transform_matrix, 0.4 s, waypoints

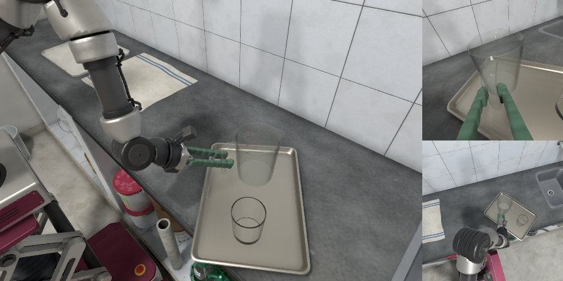R 546 -340 95, 79 -26 -56, -31 -95 0, 17. Camera 199 -685 632, 48 54 -69, 71 -70 -6
matrix: 0.533 -0.309 0.788 0.546 -0.169 -0.951 -0.258 -0.340 0.829 0.005 -0.559 0.095; gripper: 0.017

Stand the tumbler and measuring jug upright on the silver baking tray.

matrix: 0.530 -0.308 0.790 0.547 -0.167 -0.951 -0.259 -0.340 0.832 0.006 -0.555 0.086; gripper: 0.000
